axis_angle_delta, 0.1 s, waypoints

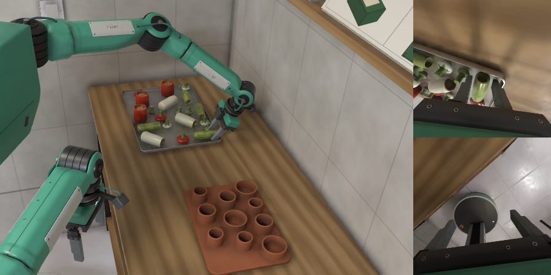R 396 -150 1040, 0 0 -100, 0 -100 0, 110. L 559 575 876, -48 1 -88, 44 -86 -26, 39. Base. Camera 767 -844 1854, -13 81 -57, 98 19 5

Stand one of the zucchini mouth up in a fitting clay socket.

right position: 0.0 -0.1 0.0
left position: 0.1 0.1 0.1; rotation: -0.75 0.04 0.65 0.5; gripper: 2.4
base: 0.0 -0.1 0.0
